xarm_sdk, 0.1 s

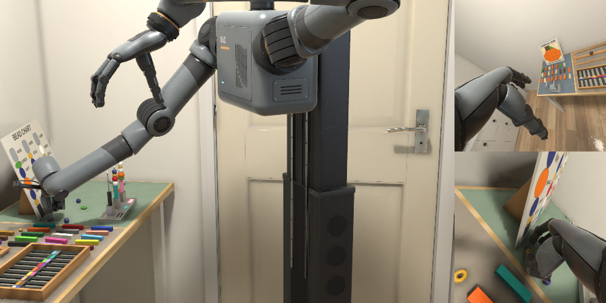R 565 -457 3, 0 -7 -100, -25 -97 6, 1, tips 18 33 107, 25 56 109, 6 44 66, -13 41 59. L 465 274 471, 6 -1 -100, -100 0 -6, 96, tips 17 13 122, 29 -106 123, 6 -107 125, -18 -107 121. Base. Camera 723 1416 639, -36 -90 -23, -93 38 -2
right.set_servo_cartesian([564.6, -457.0, 3.3, 176.4, -0.9, -14.2])
right.set_gripper_position(6)
right.move_thumb(17.5, 32.8, 107.1)
right.move_index(24.7, 55.9, 109.1)
right.move_middle(5.6, 44.0, 66.4)
right.move_ring(-13.3, 41.1, 58.9)
left.set_servo_cartesian([464.6, 274.2, 470.7, -176.6, -0.7, -90.1])
left.set_gripper_position(850)
left.move_thumb(16.9, 12.6, 122.0)
left.move_index(29.1, -106.0, 123.5)
left.move_middle(5.6, -106.9, 124.6)
left.move_ring(-18.0, -107.0, 121.0)
base.move(0.0, 0.0, 0.0)

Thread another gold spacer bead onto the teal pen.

right.set_servo_cartesian([563.8, -457.3, 16.2, 176.4, -0.9, -14.2])
right.set_gripper_position(5)
right.move_thumb(18.5, 36.1, 106.1)
right.move_index(24.8, 52.6, 107.6)
right.move_middle(5.6, 45.0, 65.4)
right.move_ring(-13.3, 42.1, 57.9)
left.set_servo_cartesian([464.3, 274.2, 470.8, -176.6, -0.7, -90.1])
base.move(0.0, -0.1, 0.0)
